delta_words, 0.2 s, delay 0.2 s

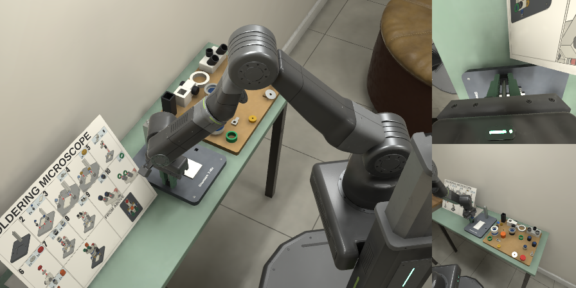R -142 1217 873, 0 100 0, -87 0 50, 17. Base. Camera 1236, -1 77 64, 100 1 0

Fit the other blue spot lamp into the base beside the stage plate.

R up 3 tipaway 0 open 15 B500500500
